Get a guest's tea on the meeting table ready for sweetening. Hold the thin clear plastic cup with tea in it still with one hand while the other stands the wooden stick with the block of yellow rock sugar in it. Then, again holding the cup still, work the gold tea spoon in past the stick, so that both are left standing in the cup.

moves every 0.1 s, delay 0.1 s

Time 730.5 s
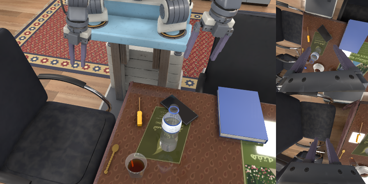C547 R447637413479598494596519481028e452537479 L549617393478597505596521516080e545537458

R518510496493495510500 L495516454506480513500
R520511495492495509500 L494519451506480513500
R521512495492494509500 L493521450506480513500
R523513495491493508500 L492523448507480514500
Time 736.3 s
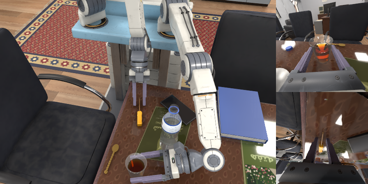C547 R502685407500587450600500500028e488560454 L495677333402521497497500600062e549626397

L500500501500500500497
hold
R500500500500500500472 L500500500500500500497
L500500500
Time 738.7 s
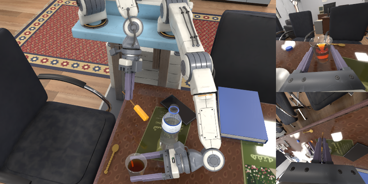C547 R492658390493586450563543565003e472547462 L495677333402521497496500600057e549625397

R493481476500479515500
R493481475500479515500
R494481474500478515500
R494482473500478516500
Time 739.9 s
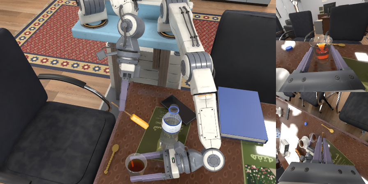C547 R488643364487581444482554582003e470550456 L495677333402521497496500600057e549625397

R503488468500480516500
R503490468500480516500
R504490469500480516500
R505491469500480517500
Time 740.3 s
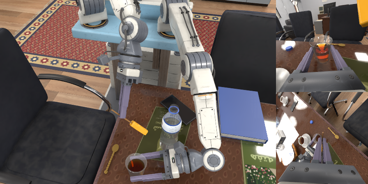C547 R489639354485579441456548576003e471553451 L495677333402521497496500600057e549625397

R506492470500480517500
R507493470500480517500
R507494471500480517500
R508495472500481516500
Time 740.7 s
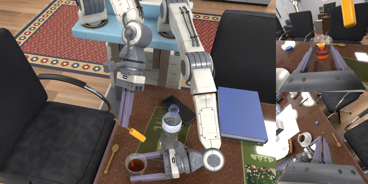C547 R491636343484576437430536562003e474560445 L495677333402521497496500600057e549625397

R508496473501481517500
R509497475501481517500
R509498476501480517500
R509499478501480517500
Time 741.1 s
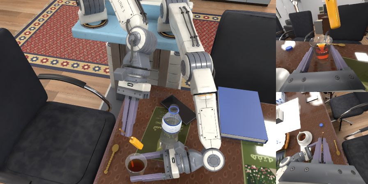C547 R494635335483574435413520545003e476566440 L495677333402521497496500600057e549625397

R509500478501481516500
R510502478501483515500
R510504480501485513500
R507504485501490509500
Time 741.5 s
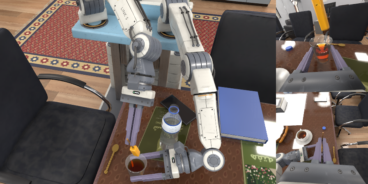C547 R497636328484572433404504527003e478572436 L495677333402521497496500600057e549625397

R504503492
hold
hold
hold
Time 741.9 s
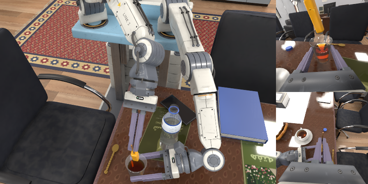C547 R498637326484572432403500523003e478575435 L495677333402521497496500600057e549625397

R500509500
R500519500
R500528500
R500531499
R500532500
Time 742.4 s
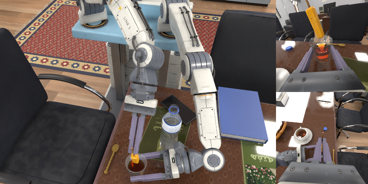C547 R498641326484572432403500523003e479576434 L495677333402521497496500600057e549625397

R500533500
R500533500
R500532500
R500529500
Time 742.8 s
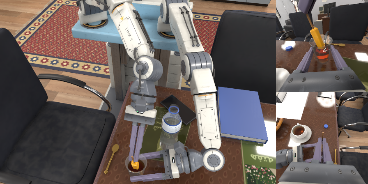C547 R498653326484572432403500523003e480582431 L495677333402521497496500600057e549625397

R500524500
R500515500
hold
hold
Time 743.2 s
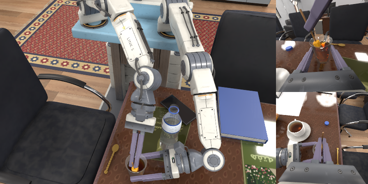C547 R498660326484572432403500523003e480584430 L495677333402521497496500600057e549625397

hold
hold
hold
hold
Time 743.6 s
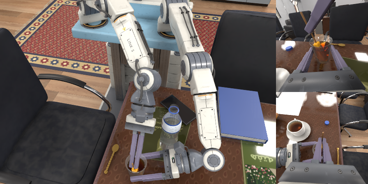C547 R498660326484572432403500523003e480585430 L495677333402521497496500600057e549625397

hold
R500500500500500500525
hold
hold
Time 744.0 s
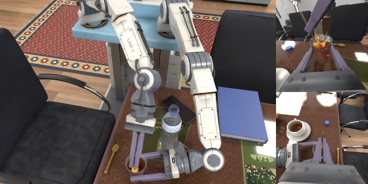C547 R498660326484572432403500523024e480585430 L495677333402521497496500600057e549625397

hold
R500496504
R501489510501500500500
R497483516505501500500
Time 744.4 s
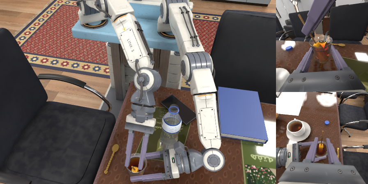C547 R498660326484572432403500523028e480584430 L495677333402521497497500600057e549625397

R487483519511502500500
R475489519518503499500
R464499518522504498500
R460511517524503496500
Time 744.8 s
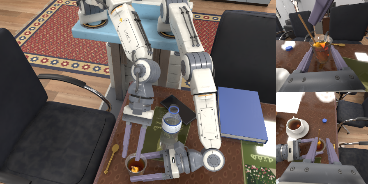C547 R495655331483578439403498525028e478579432 L495677333402521497497500600057e549626397

R459521516524503495500
R463530515524502492500
R470535514523502491500
R478536512520501490500
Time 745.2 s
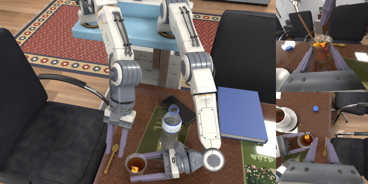C547 R482660336485591462404496527028e471582428 L495677333402521497496500600057e549625397

R487534509516500491500
R492527506512500493500
hold
hold
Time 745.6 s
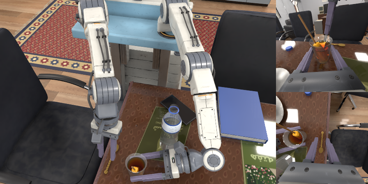C547 R476671339494598481404499528028e465593422 L495677333402521497496500600057e549625397

R500502501
hold
hold
hold
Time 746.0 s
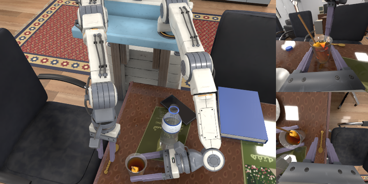C547 R476673340495599484404500528028e465596421 L495677333402521497496500600057e549625397

R499510499
R499521499
R499530498
R499532498
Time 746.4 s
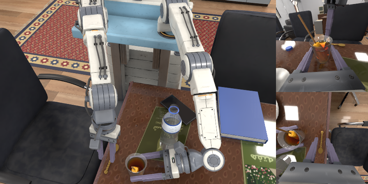C547 R476676340495599484404500528028e465598421 L495677333402521497497500600057e549626397

R499529498
R499523498
R499515499
hold
